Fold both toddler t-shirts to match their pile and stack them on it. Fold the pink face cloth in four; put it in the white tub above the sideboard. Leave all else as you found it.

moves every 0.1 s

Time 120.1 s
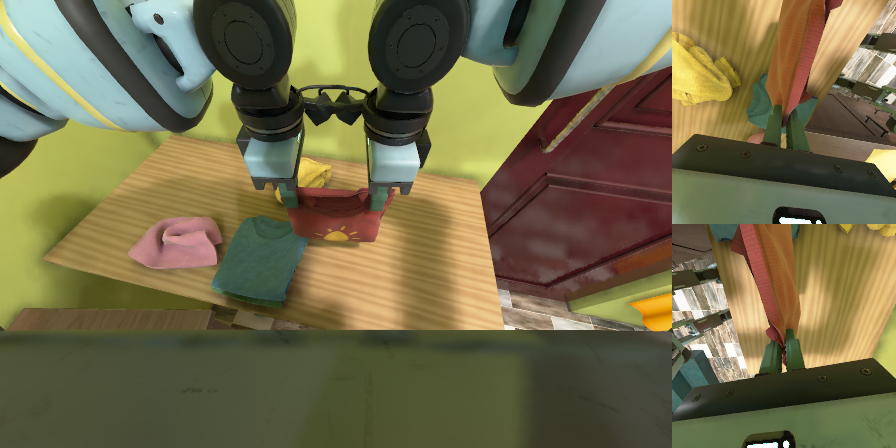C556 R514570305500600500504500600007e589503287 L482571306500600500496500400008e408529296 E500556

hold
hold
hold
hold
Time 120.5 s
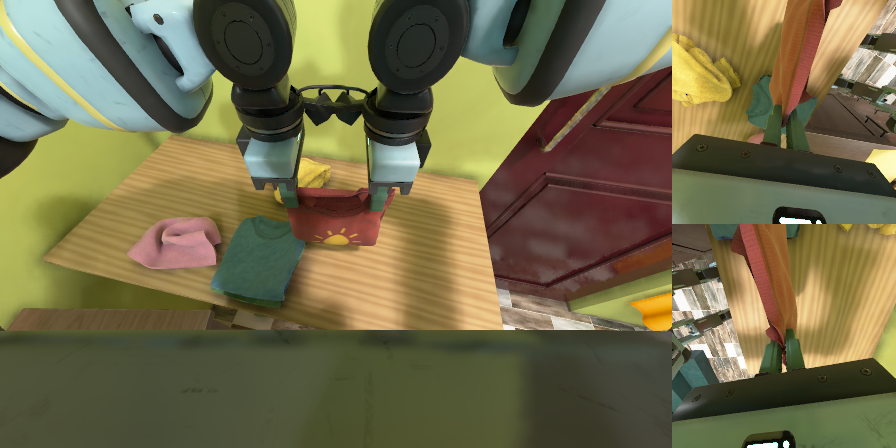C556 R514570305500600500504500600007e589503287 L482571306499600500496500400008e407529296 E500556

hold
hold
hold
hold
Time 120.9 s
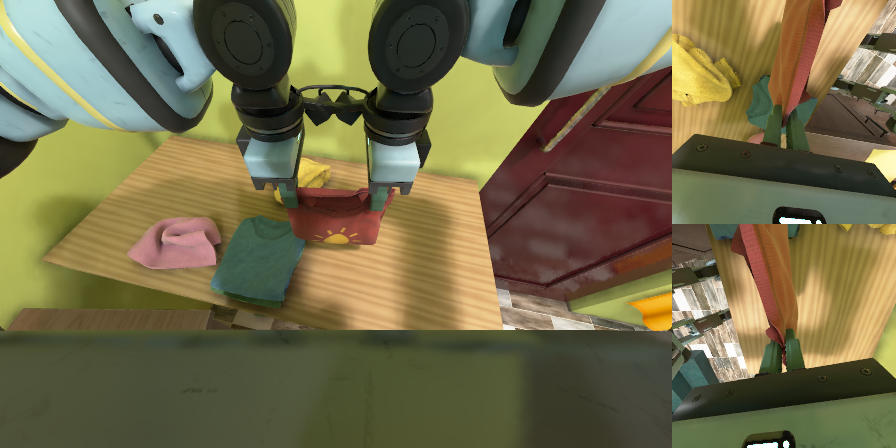C556 R514570305500600500504500600007e589503287 L482570306499600500496500400008e407529296 E500556

hold
hold
B500499499
B499498495
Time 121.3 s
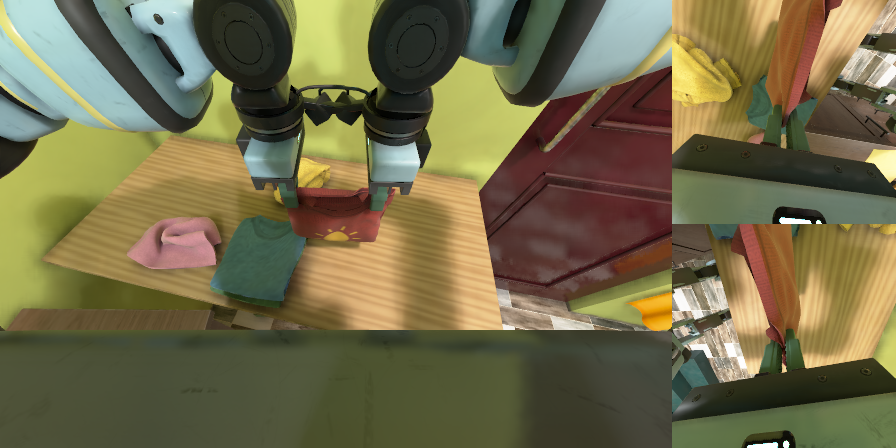C556 R514570305500600500504500600007e589503287 L482571306499600500496500400008e407529296 E500556

B499496492
B499496491
B500500500
hold
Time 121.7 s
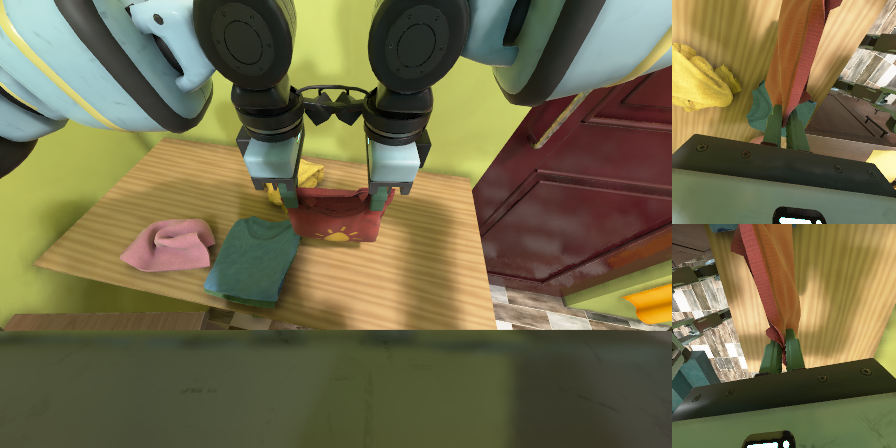C556 R514570305500600500504500600007e588503287 L482570306499600500496500400008e407529296 E500556

hold
hold
hold
hold
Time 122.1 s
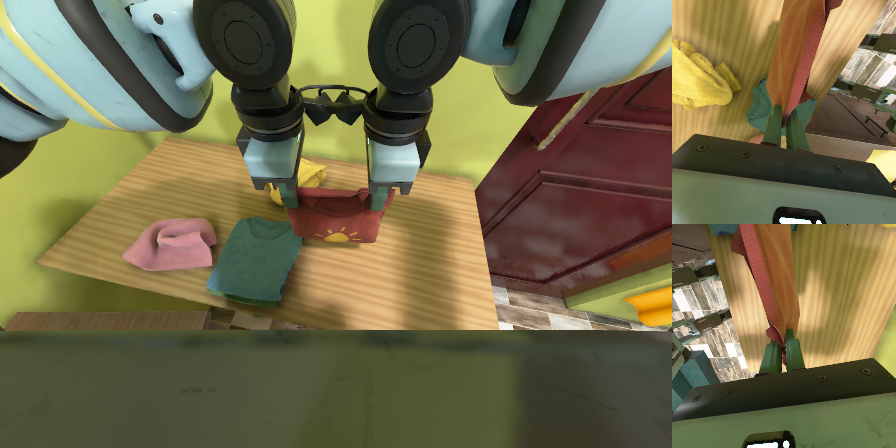C556 R514570305500600500504500600007e588503287 L482570306499600500496500400008e407529296 E500556

hold
hold
hold
hold
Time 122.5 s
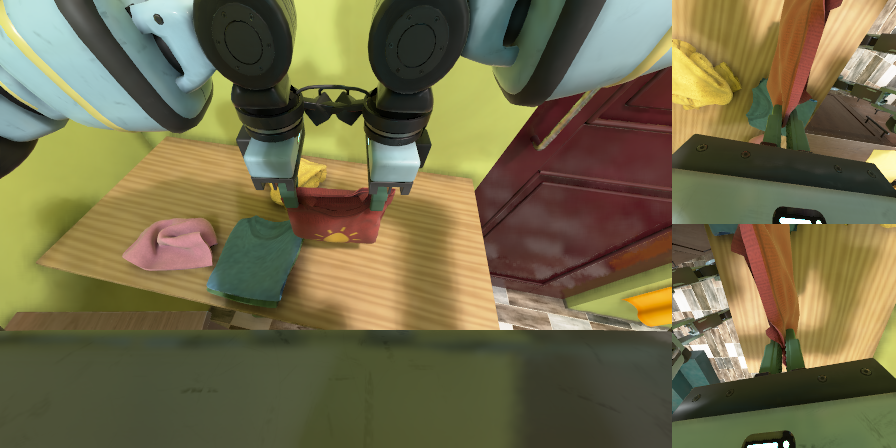C556 R514570305500600500504500600007e589503287 L482570306499600500496500400008e407529296 E500556

hold
hold
R494500499500501500500 L494500500500501500500
R488499498500502500500 L488499501500502500500
R483499497500502500500 L483499500500502500500
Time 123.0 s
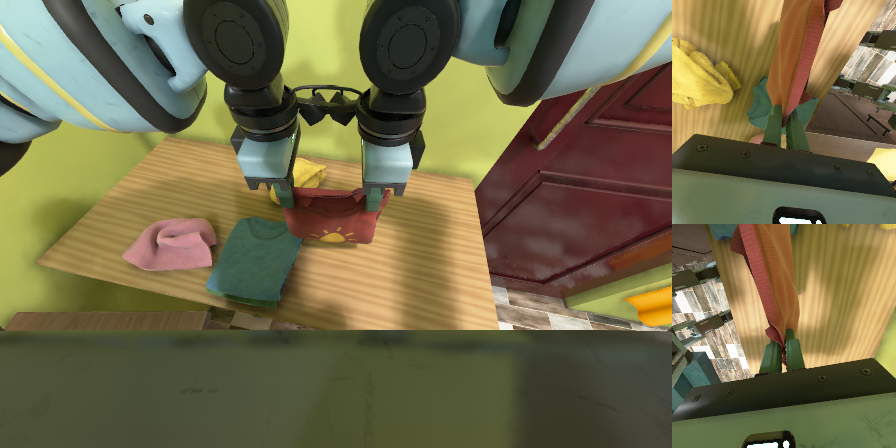C556 R512570304500600500505500600007e586502288 L480570307499600500494500400008e405530295 E500556

R482499496500502500500 L481499499500502500500
R480499494500503500500 L479499498500503500500
R478499493500503500500 L477499497499503500500
R476499492500504500500e477494502 L476500496499503500500
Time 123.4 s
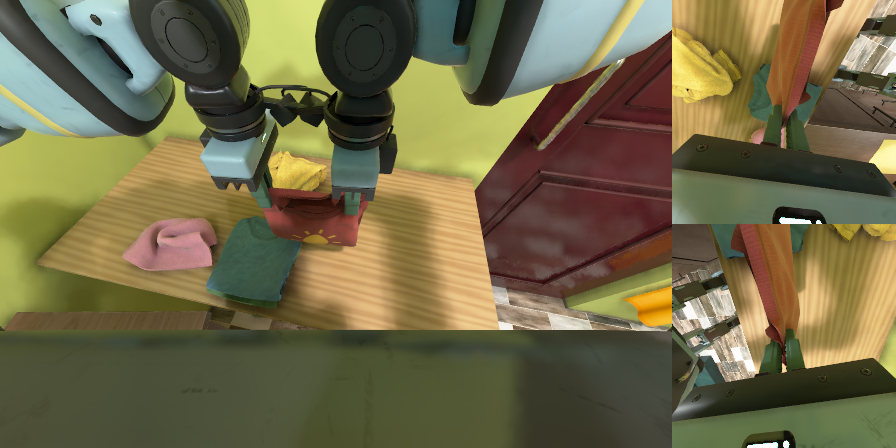C556 R503570302500600500509500600007e578502290 L471570306500600500490500400008e397531291 E500556

R475500491500504500500e476494501 L475500494500504500500
R474500489500504500500e475494500 L473499492500504500500
R473500488500504500500 L473500491500504500500
R473498488500504501500 L473499491500504500500
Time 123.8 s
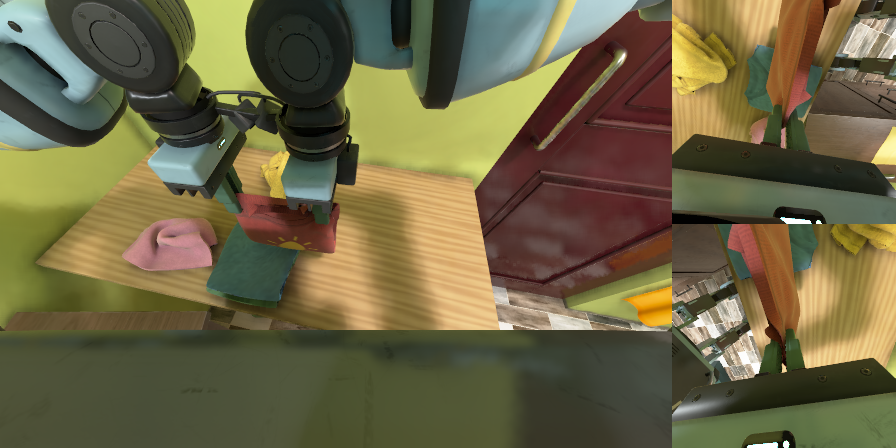C556 R492570297501600500516500599007e567499290 L460570303500600500484500401008e386532285 E500556

R473499487500504501500 L473500490499504501500
R474501486500503500500 L474500489499503501500
R474501486500502500500e473496497 L475501488500502500500e476500479
R476502485 L476503486500501500500
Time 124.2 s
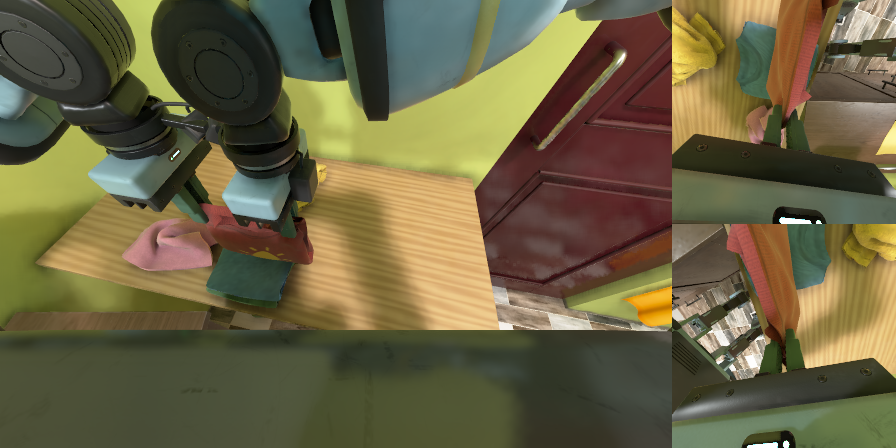C556 R480570291500600500520500598007e556498289 L448570298500600500480500402008e376533276 E500556

R477503485 L477503485
R479505484 L479504485
R480505485 L481505485
R482504486 L483505485
